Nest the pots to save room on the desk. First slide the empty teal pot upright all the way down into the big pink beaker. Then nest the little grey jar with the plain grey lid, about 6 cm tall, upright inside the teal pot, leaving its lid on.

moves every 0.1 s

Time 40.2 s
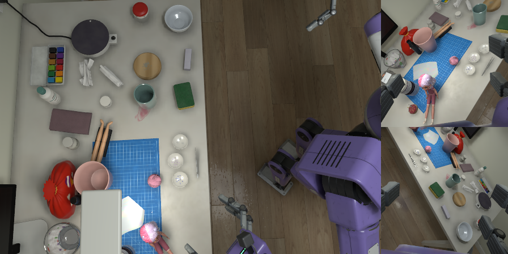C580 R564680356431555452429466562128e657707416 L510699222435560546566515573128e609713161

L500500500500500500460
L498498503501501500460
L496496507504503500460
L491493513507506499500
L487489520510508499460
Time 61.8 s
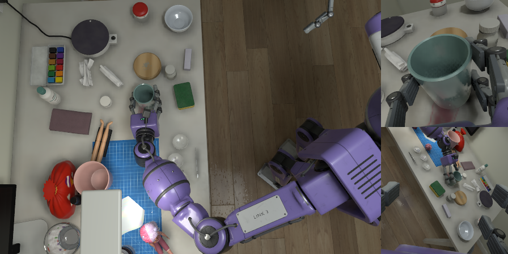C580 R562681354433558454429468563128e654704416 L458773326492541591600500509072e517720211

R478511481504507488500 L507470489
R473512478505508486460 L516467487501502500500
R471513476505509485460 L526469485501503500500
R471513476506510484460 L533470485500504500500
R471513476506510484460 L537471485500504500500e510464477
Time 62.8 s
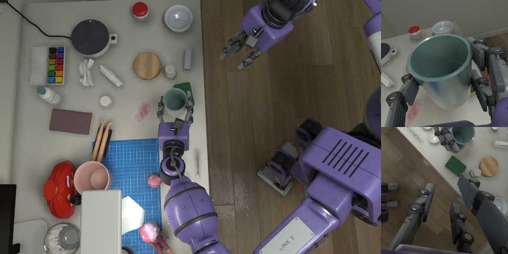C580 R531696329468594486442493581033e598676396 L490742311502541591600500498072e529688186

R471513475505509485500e462473460 L537472485501504500500
R471513475505509485500 L534474486501504500500
R470513476505509485500 L530477487501504500500
R468514476504508488500e471480450 L522482490
R468515478504506491500e478479452 L514488493501502499500
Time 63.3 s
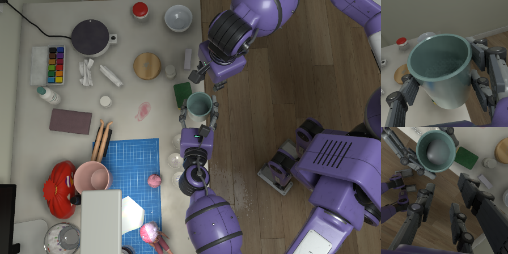C580 R515703316496600498455500589033e579665371 L508729305507540591600500492072e541683176

R474511484502503495500e485484462 L508493496
R481508489500501499500
R490504495
R497502499500500501500
R500500500
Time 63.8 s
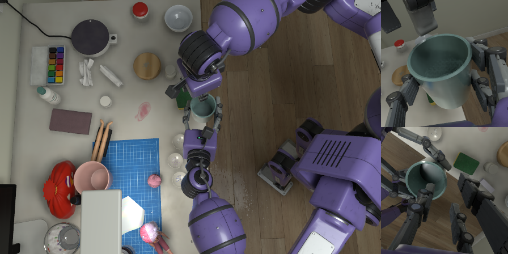C580 R506707311501600500458500591033e573661358 L510728304509540591600499491072e543683175

hold
R500501500
R500506500
R500512499
R500515498
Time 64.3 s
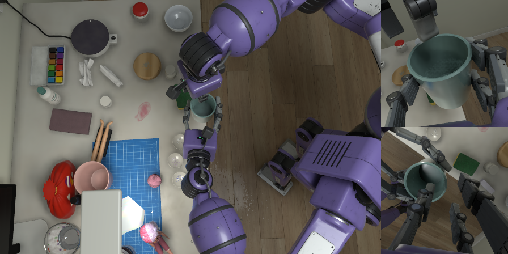C580 R506709311500600500458500591033e573662359 L510728304509540591600499491072e543683175

R501515499
R501514500
R500512500
R500507500
hold
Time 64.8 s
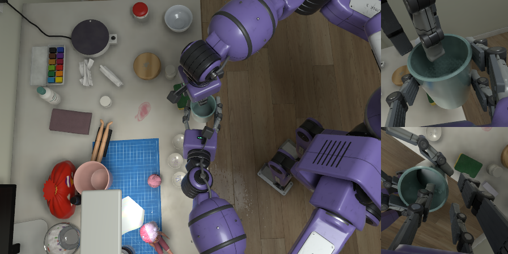C580 R506716310500600500458500591033e573666360 L510728304509540591600499491072e543683175

hold
R500500500500500500467
R500500500
hold
hold
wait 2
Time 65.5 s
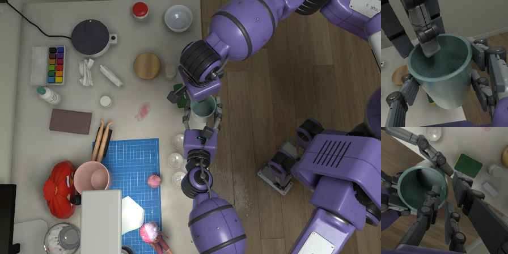C580 R506716310500600500458500591005e573666360 L510728304509540591600499491072e543683175

hold
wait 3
L500500500500500500540
L500500500500500500540
L500500500499500500540
L500500500499500500540
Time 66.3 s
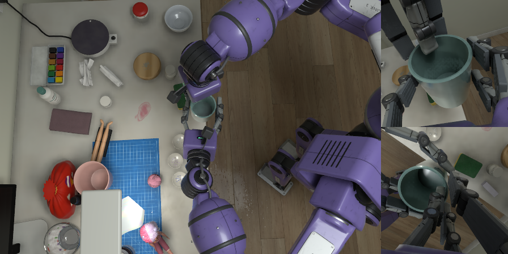C580 R506716310500600500458500591002e573666360 L509728304509540591600500491088e543683175

L500500500500500500540
hold
hold
hold
hold
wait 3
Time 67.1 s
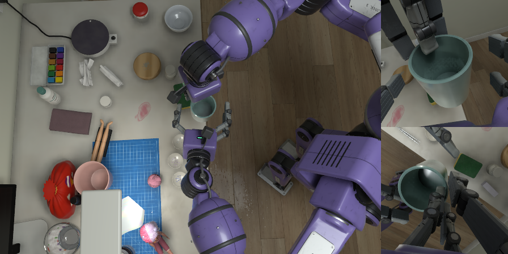C580 R506716310500600500458500591002e573666360 L509728304509540591600500491127e543683175

L500500495
L499500487
L499500478
L498500471
L493502467500497500500
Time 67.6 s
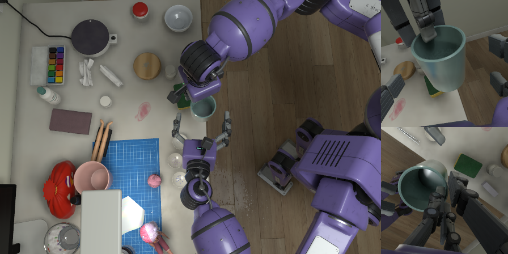C580 R506716310500600500458500591002e573666360 L509727295508540591600500491127e550686170

L487504466500492500500
L482505470500488501500
L478507477500484501500
L476508483500482500500
L476509484500481500500
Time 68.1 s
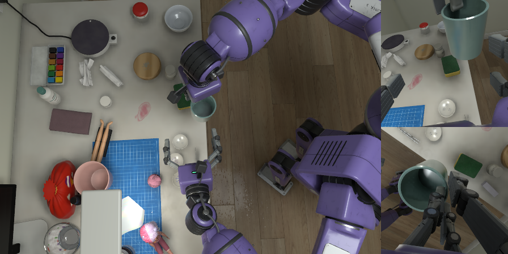C580 R506716310500600500458500591002e573666360 L499731280486540591599500515127e563688164

L476509484500481501500
L476508484500481501500
L476508484500481501500
L475509484500482501500
L475509485500482501500
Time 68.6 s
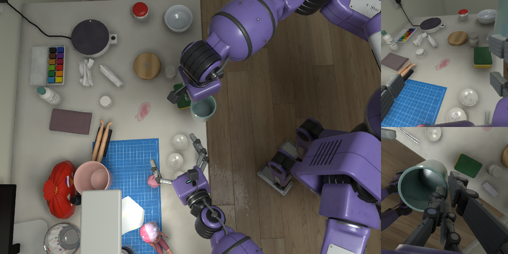C580 R506716310500600500458500591002e573666360 L485735271455539580587502549127e565681163

L475509485499481500500
L476510486499481500500
L476510487499481501500e479483513
L476510487499481501500e479492512
L476510487498481501500e479499511
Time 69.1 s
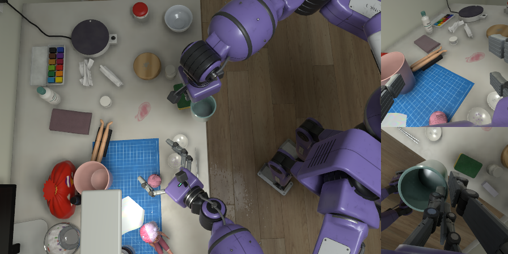C580 R506716310500600500458500591002e573666360 L471741264429539559565503576127e556672168

L476511488498481501500e479507510
L476511489498481500500e478510511
L476511489497481500500e473507517
L476511489497481500500e468500523
L475512490498481500500
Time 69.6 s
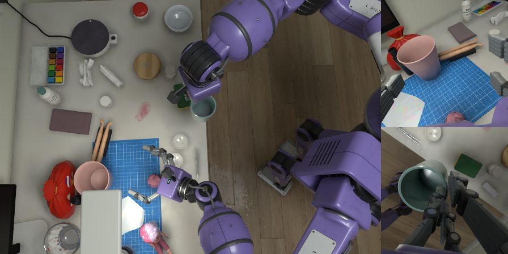C580 R506716310500600501458500591002e573666360 L458747257413540529534507594127e543675176

L474513490498481500500
L473516490497482500500
L470521491497483500500
L469524493498486500500
L471525495499490500500
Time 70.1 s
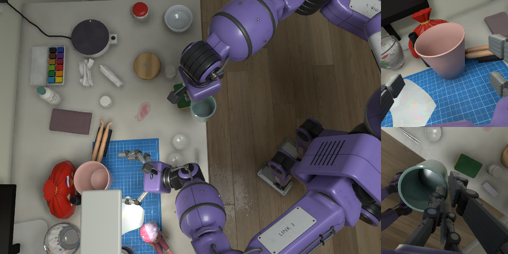C580 R506716310500600501458500591002e573666360 L442757251408540499503510599127e521669201

L476523497499494500500e475494551
L483519500e484501536
L491514500
L496506501
hold
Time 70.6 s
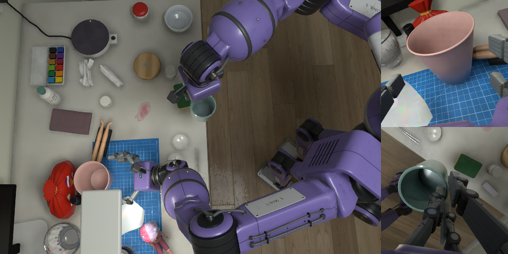C580 R506716310500600500458500591002e573666360 L434765251408540494498511599127e513668219

hold
hold
L493502500
L484504500
L476506500e493502522
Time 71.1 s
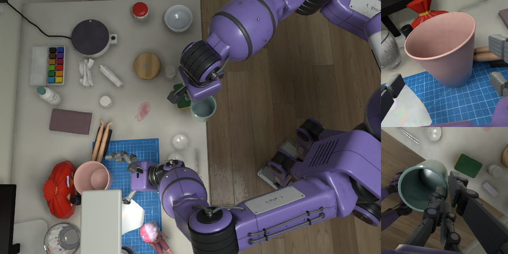C580 R506716310500600500458500591002e573666360 L431766251409540494498511599127e512668221

L472507500e492502528
L473505500
L476504499
L480503499
L485502500
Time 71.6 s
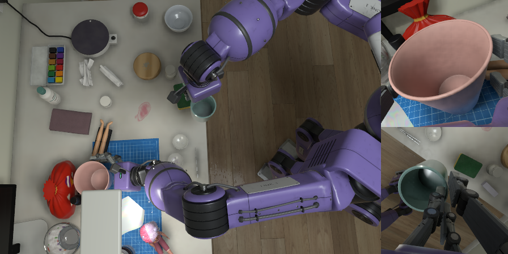C580 R506716310500600500458500591002e573666360 L417769250409540494498511599127e509671233

L492501500
hold
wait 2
L500500500
hold
L500500500500500500460
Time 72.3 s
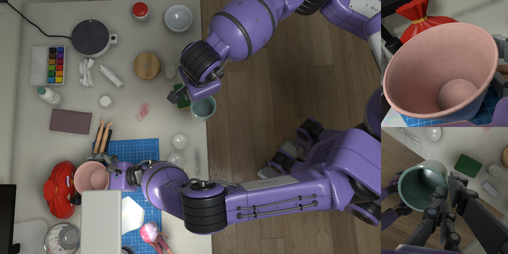C580 R506716310500600500458500591002e573666360 L415769250409540494498511599127e508672234

L500500500500500500460
L500500500500500500460
hold
L500500500500500500460
L500500500500500500490
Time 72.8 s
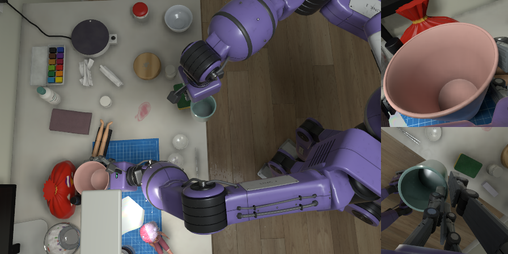C580 R506716310500600500458500591002e573666360 L415769250409540494498511599106e508672234

L500500500500500500490
L500500500500500500490
hold
hold
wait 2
L503492500
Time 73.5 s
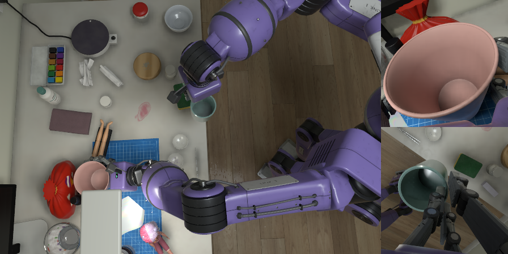C580 R506716310500600500458500591002e573666360 L415769250409540493498511599106e508672234

L506482501
L512474503501502500500
L519473506500506500500
L526481513500511500500
L531490519500516500500
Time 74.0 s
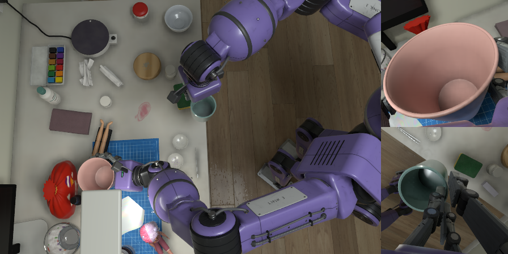C580 R506716310500600500458500591002e573666360 L423758254409541502507511599106e514665217

L534496522500519501500
L536499523501520501500
L536500524501520500500
L536499523500520500500e521516464
L536499523500520500500
